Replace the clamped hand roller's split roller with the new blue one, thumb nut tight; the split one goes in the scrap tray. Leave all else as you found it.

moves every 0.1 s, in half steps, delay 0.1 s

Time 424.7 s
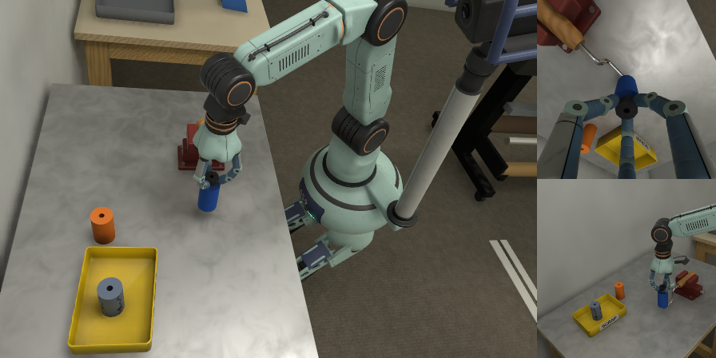C547 R506671405500600500538500407025t500480646i518510646m482512647e572589456

R498500500498610500500
R498500502498608500500
R498500502500608498500
R498500502500608498500t500510495i485496493
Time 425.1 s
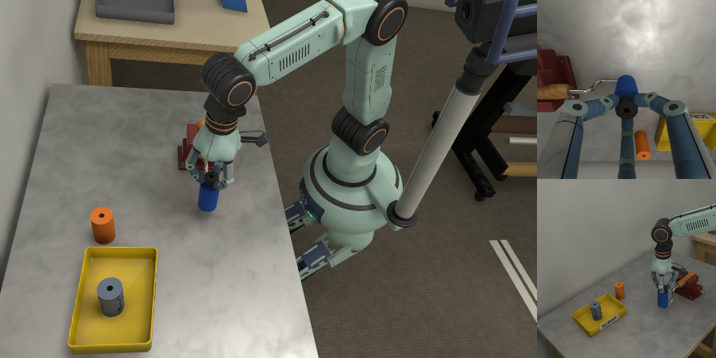C547 R506671404500600500457500410025t500480646i518510646m483512647e572589457

R498500502500608500500
R498500502500610500500
R498500502500610500500
R498500502500608500500
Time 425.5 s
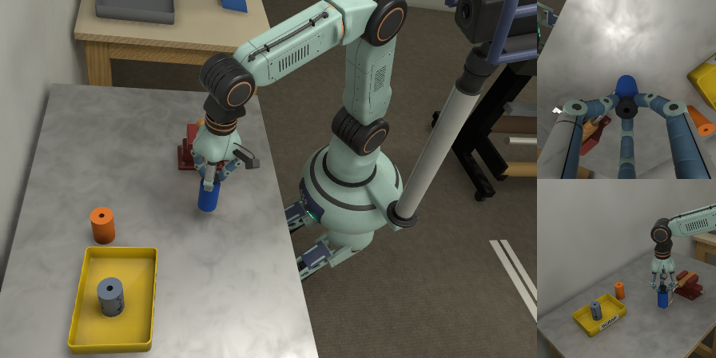C547 R506671404500600500404500471025t500480646i518510646m483512647e572589456

R500500504500608500500
R500500504500610500500
R500500502500608500500
R500500502498608500500i484497494
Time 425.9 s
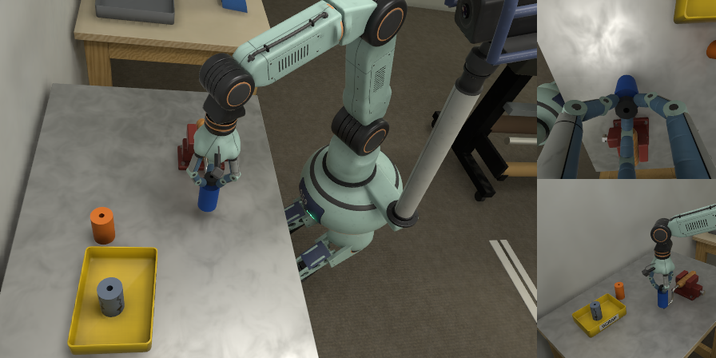C547 R505671404500600500414500551025t500480646i518510646m483511647e572589456

R500500504498606500500
R500500502500608500500
R500500502500610498500
R502500502500610500500
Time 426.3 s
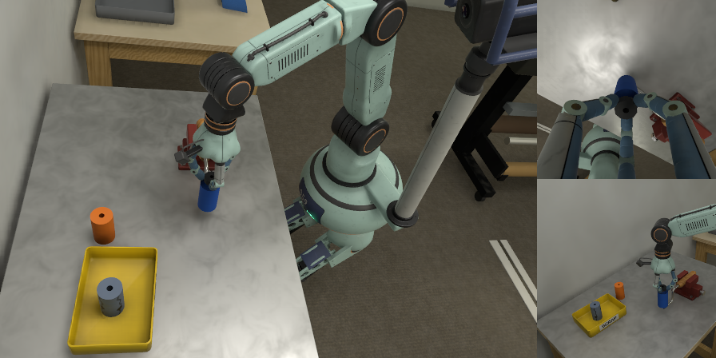C547 R505671404500600500479500598025t500479646i517510646m482511647e572589456

R502500502500610500500
R502500500500602500500
R500500500500562500500
R500500500500522500500
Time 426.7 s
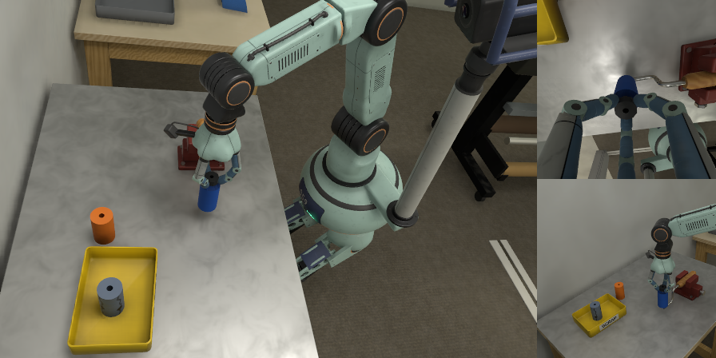C547 R505671405500600500557500582025t500479646i517510647m482511647e572589457

hold
hold
R502500500500498500500t501509497i489497496m511493495
R502500500500494500500t500503499i496499499m504497499
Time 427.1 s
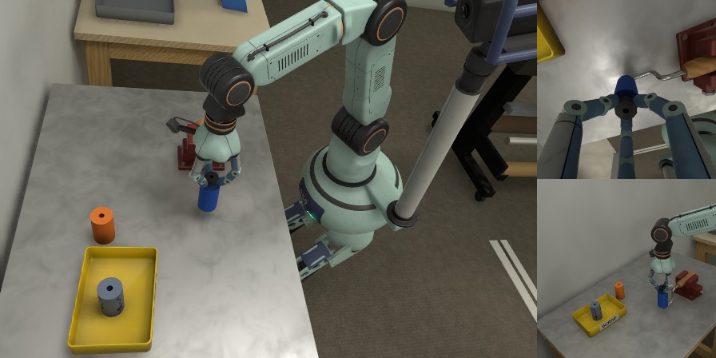C547 R505671405500600500564500576025t500479646i517510647m482511647e572589456

R500500500500490500500t500499500i501501500m499501500
R500500500500482500500t500497500i503502500m497502500
R502500500500448500500t500495500i504502500m496503500
R502500500500412500500t500495500i506503500m496503500
